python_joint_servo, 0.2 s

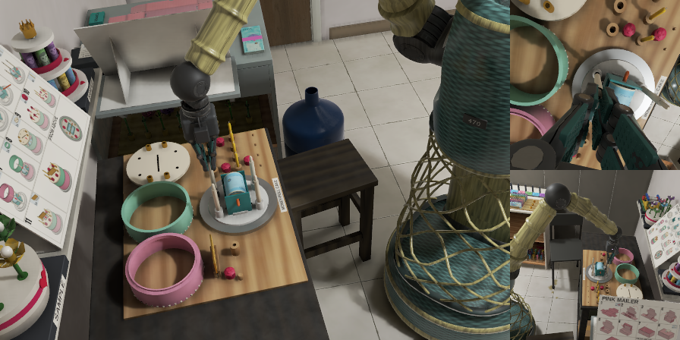R joints 154 15 -14 103 -10 -48 -62, 694 -454 172, 0 0 -100, -76 65 0, 6. Torso joints 520. Camera 1337 366 1104, -50 -52 -69, -64 76 -11
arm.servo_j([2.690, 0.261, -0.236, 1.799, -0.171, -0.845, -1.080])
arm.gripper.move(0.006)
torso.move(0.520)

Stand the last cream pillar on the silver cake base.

arm.servo_j([2.684, 0.263, -0.236, 1.800, -0.172, -0.837, -1.080])
arm.gripper.move(0.000)
